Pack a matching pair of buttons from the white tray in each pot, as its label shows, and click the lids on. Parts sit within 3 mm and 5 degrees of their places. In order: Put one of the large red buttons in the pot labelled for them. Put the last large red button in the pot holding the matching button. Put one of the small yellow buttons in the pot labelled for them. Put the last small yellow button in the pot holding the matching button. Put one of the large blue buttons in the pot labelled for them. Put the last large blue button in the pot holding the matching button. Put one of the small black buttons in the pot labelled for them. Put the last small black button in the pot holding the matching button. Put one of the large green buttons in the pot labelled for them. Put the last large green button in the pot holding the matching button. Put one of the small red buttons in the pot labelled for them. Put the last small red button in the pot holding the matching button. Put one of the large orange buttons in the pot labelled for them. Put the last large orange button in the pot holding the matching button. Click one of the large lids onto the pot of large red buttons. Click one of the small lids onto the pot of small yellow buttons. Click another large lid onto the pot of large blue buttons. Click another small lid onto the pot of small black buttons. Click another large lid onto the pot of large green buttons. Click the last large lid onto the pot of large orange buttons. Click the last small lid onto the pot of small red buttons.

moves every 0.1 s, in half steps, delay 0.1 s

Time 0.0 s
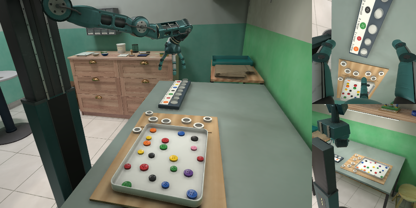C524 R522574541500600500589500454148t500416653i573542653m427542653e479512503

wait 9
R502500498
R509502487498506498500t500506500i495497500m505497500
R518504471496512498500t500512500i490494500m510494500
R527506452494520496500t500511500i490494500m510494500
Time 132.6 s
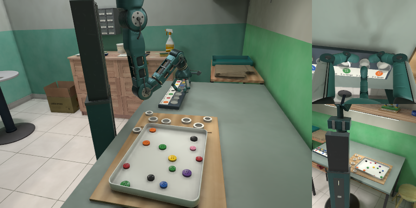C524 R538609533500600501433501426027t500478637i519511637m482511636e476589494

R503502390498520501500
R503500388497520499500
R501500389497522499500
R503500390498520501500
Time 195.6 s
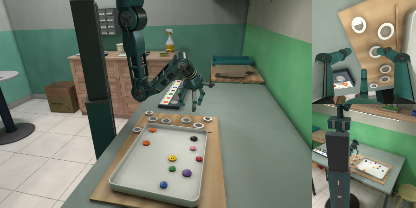C524 R541605475500600501412500453072t500456652i539522653m461522653e480589490

R478500396498518501500
R477500394498518501500
R479500393498518501500
R478500396498518501500
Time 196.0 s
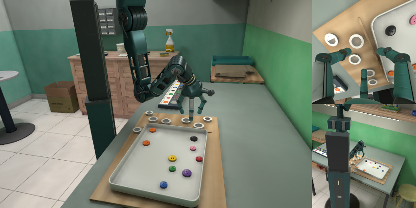C524 R536605454500600501407501464072t500456652i539522653m461522653e483588485

R478500396498516501500
R478500396498514501500
R478500396498514501500
R478500396498514501500
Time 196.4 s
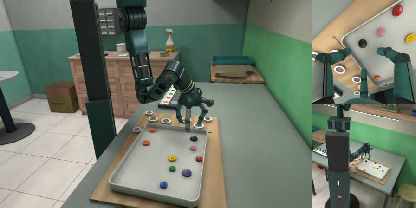C524 R532605431500600501403501476072t500456652i539522653m461522653e487586473

R480500397498514501500
R480506402498512501500
R481514412498512501500
R485524433498512501500
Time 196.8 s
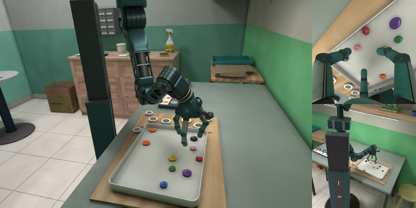C524 R527606409500600501401500486072t500456652i539522653m461522653e488581460

R491532457498512501500
R495530478498508501500
R500520492498504501500
R500510500
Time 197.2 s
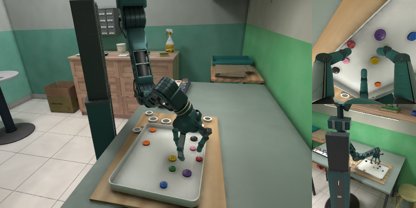C524 R525612398500600500400500494072t500456652i539522653m461522653e488579455

hold
hold
hold
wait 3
R502508499
